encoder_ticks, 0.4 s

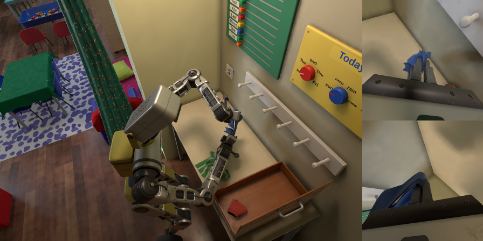R joints 48 -1 -74 66 -114 13 -83, 495 235 139, 37 89 -28, -53 -5 -84, 4. L joints 105 33 -99 106 65 -111 130, 496 218 331, 41 57 -71, 87 -48 12, 7. Torso joints 397. Base. Camera 288 -614 1284, -7 66 -75, 99 -4 -12
2594,2034,1201,2794,756,2190,1100,4,3248,2423,918,3256,2786,787,3529,7,397,0,0,2048

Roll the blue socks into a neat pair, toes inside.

2495,1995,1366,2791,775,2285,1420,1,3219,2459,949,3266,2787,842,3562,5,397,0,0,2048
